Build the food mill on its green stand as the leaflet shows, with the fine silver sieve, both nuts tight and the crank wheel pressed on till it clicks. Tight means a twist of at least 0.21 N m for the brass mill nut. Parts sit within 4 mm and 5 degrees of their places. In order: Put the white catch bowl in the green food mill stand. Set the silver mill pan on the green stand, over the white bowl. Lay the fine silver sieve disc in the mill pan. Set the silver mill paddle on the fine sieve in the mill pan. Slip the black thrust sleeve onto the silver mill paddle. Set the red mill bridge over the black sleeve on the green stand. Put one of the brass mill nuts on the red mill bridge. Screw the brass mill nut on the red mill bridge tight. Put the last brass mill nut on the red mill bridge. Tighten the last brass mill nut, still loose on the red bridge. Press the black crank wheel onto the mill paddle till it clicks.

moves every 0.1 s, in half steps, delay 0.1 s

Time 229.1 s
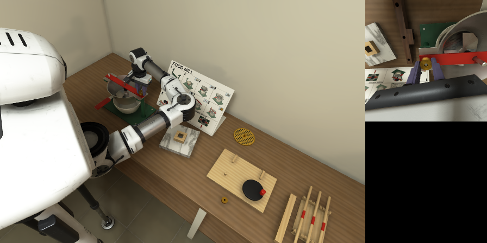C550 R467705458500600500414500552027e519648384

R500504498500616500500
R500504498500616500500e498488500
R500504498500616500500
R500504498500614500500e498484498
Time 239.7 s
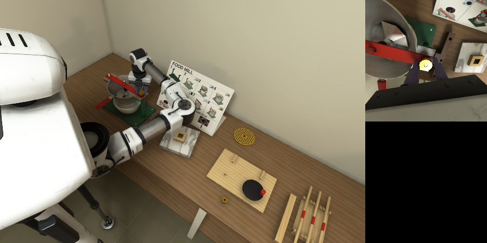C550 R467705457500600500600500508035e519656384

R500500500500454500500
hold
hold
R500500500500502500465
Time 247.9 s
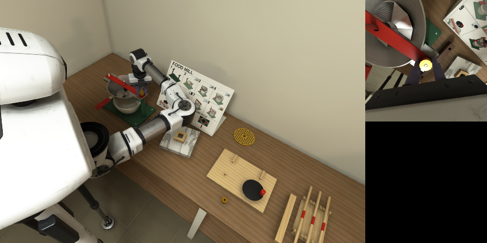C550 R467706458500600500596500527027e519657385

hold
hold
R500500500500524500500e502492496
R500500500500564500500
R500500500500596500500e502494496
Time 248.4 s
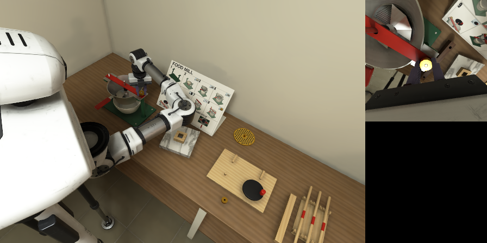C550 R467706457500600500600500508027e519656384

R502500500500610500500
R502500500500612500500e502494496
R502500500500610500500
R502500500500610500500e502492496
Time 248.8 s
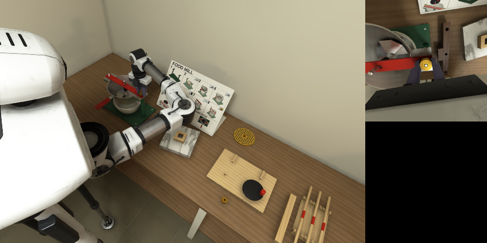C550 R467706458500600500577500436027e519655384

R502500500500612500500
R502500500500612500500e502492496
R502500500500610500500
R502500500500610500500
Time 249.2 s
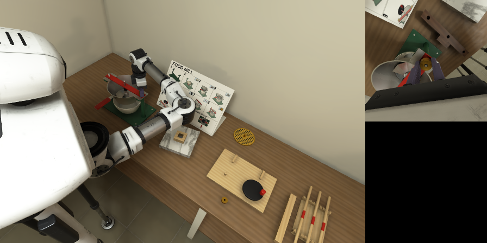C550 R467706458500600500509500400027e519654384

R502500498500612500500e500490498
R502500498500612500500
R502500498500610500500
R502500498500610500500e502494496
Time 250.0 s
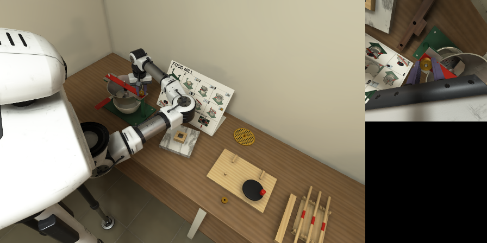C550 R467706458500600500400500492027e519651384

R500500498500610500500e500490498
R500502498500610500500
R500502498500612500500e500488498
R500502498500612500500
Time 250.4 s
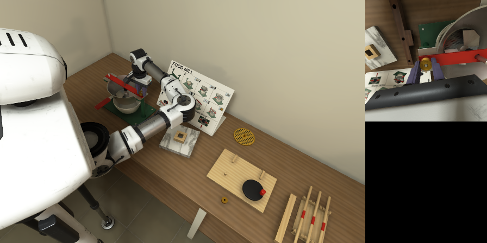C550 R467706458500600500424500564027e519649384

R500502498500610500500e500484496
R500502498500610500500
R500502498500610500500
R500502498500610500500e498488500
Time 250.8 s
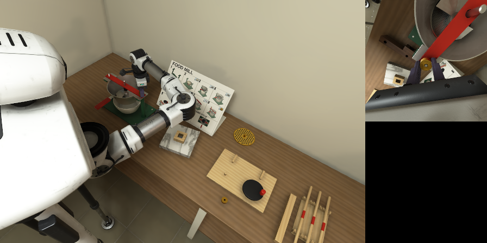C550 R467706458500600500491500600027e519647384

R500502498500610500500
R500502500500588500500
R500502500500546500500
hold
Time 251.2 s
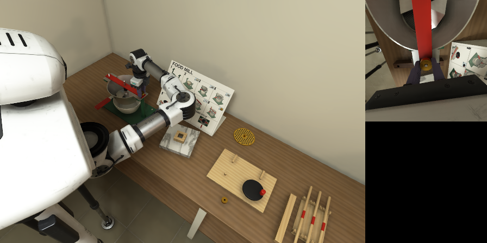C550 R467706458500600500548500588027e518645383

hold
R500502500500500500514
R500502500500500500508
hold
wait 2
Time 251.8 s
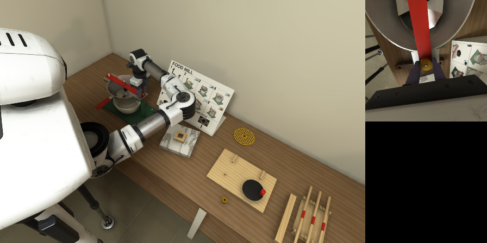C550 R467706458500600500549500587035e518645383

hold
R500498500500492500500e500494498
R500498500500456500500e500498500
R500500500500416500500
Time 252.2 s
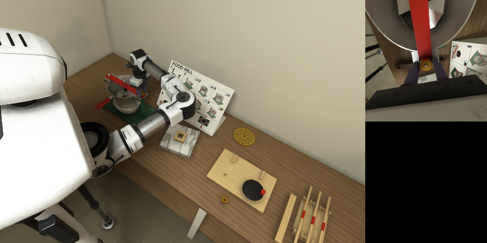C550 R467706458500600500538500592035e518645383

R500500500500394500500e502512500
R500500500500390500500
R500498500500390500500e500510502
R500500500500390500500
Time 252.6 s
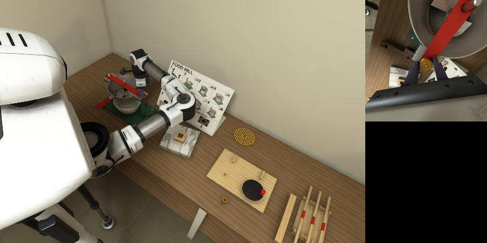C550 R467706458500600500464500593035e519648384

R500502500500390500500e500508502
R500502500500390500500
R500500500500390500500
R500500500498390500500e500508502
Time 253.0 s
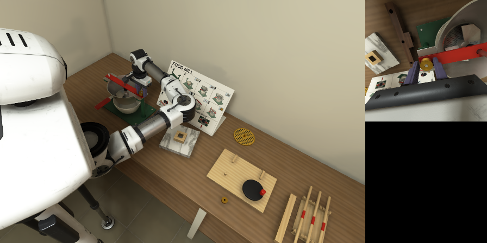C550 R467706458500600500413500549035e519649384

R500500500500388500500
R500500500500388500500e498504504
R500500500500390500500
R500500500500390498500e498504504
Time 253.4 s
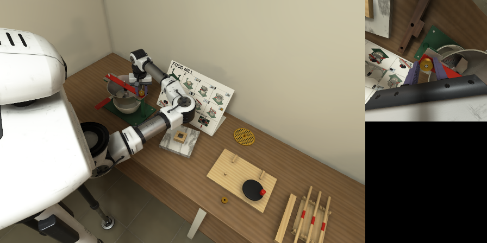C550 R467706458500600499404500473035e519652384

R500500500500390500500
R500500500500390500500e500502500
R500500500500390500500
R500500500500390500500
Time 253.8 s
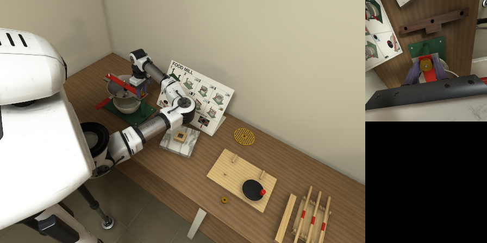C550 R467706458500600500460500409035e519653384

R500500500500388500500e500504500
R500500500500388500500
R500500500500390500500
R500500500500390500500e502506498
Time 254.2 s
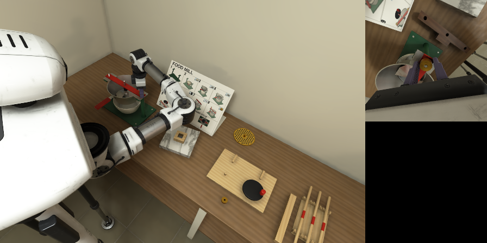C550 R467706458500600500527500404035e519654384

R502500500500390500500
R500500500500390500500e500500500
R500502500500390500500
R500500500502390500500e500502500
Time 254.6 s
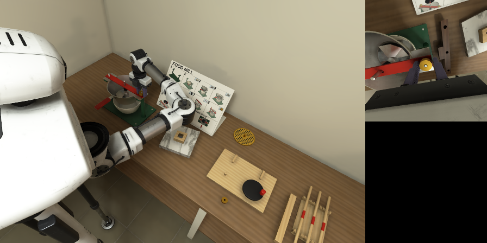C550 R467706458500600500591500460035e519656384

R500500500500390500500
R500498500500396500500e500502500
R500500500500432500500
R500500500500472500500
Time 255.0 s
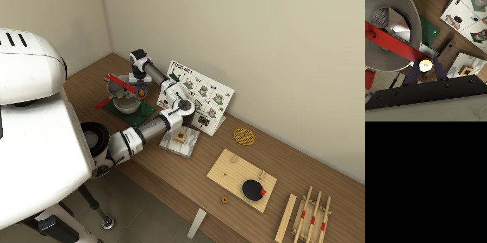C550 R467706458500600500597500525035e519656384

hold
R500500500500500500465
R500500500
hold
hold
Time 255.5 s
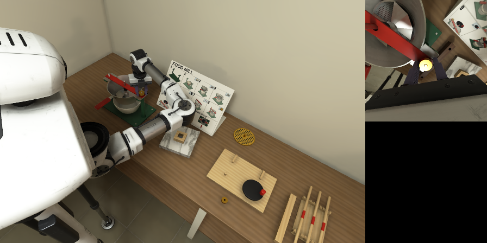C550 R467706458500600500596500528035e519656384

hold
hold
R500500500500508500500
R500500500500546500500
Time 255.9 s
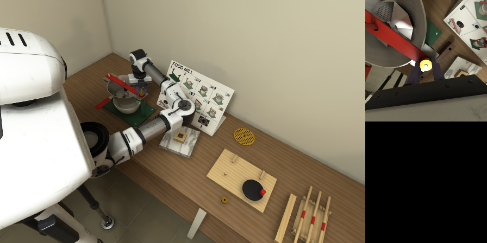C550 R467706457500600500597500526027e519657384

R500500500500586500500e502494496
R502500500500608500500
R502500500500612500500e502492496
R502500500500612500500
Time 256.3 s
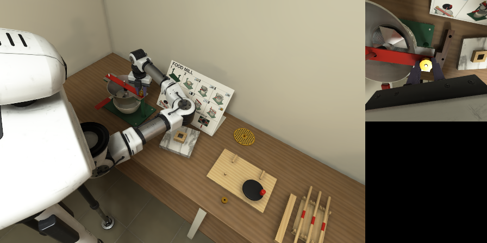C550 R467706457500600500591500459027e519656384

R502500500500612500500e500496500
R502500500500612500500
R502500500500614500500e502492496
R502500500500614500500
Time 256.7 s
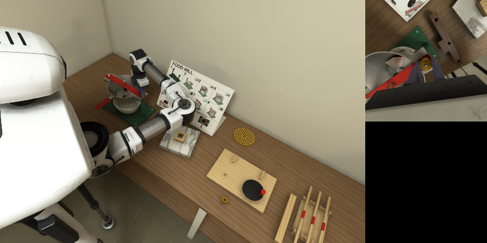C550 R467706458500600500544500410027e519655385

R502500500500614500500e500490498
R502500500500612500500
R502500498500612500500
R502500498500612500500e502492496
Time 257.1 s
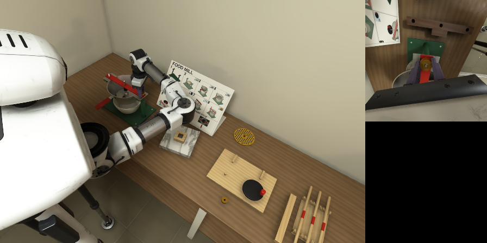C550 R467706458500600500466500406027e519654384

R502500498500614500500
R502500498500614500500
R502500498500612500500e500490498
R502500498500612500500
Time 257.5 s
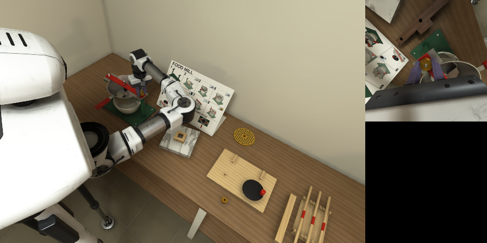C550 R467706458500600500409500459027e519653384

R502500498500610500500
R502500498500594500500e500490498
R500500498500576500500
R500500498500566500500
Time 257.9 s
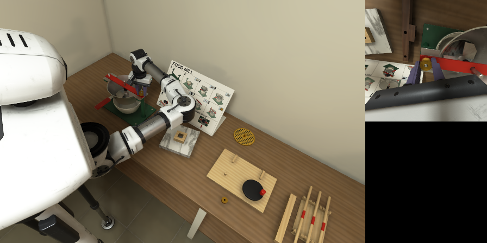C550 R467706458500600500404500528027e519651384

R500500498500562500500
R500500498500552500500
R500500498500542500500e500490498
R500500498500536500500
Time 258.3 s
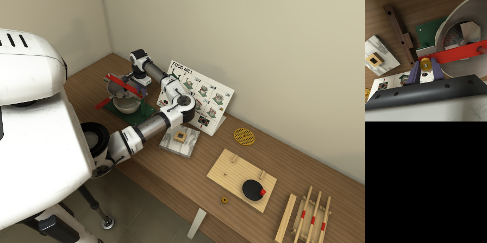C550 R467706458500600500423500564027e519650384

R500500498500532500500
R500500498500520500500
hold
hold
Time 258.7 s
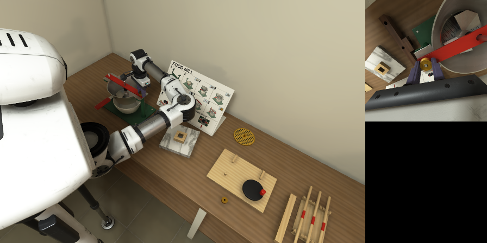C550 R467706458500600500436500577027e519649384

R500500498500514500500
R500500498500526500500
R500500498500532500500
R500500498500530500500
